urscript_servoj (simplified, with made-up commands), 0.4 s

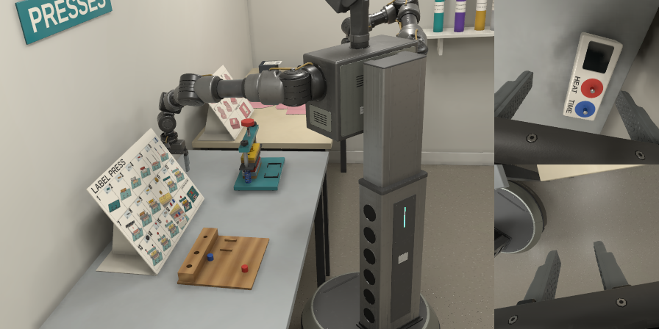R joints 115 45 -118 120 -72 10 111, 460 -316 1001, 0 0 -100, 78 -63 0, 42. L joints 89 40 -126 51 -60 22 -116, 598 518 841, 0 0 -100, 69 72 0, 102. Torso joints 755. Base. Camera -1297 1191 1759, 80 -43 -43, -51 -86 -9
right: servoj([2.0073, 0.7879, -2.0660, 2.0859, -1.2644, 0.1773, 1.9340])
right: rq_move(158)
left: servoj([1.5616, 0.6945, -2.2045, 0.8930, -1.0395, 0.3808, -2.0260])
left: rq_move(19)
set_torso([0.755])
set_base([0.000, 0.000, 0.0000])

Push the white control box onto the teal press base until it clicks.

right: servoj([2.0075, 0.7871, -2.0657, 2.0860, -1.2645, 0.1777, 1.9348])
left: servoj([1.5517, 0.6930, -2.2033, 0.8881, -1.0298, 0.3787, -2.0248])
set_base([0.000, 0.000, 0.0001])
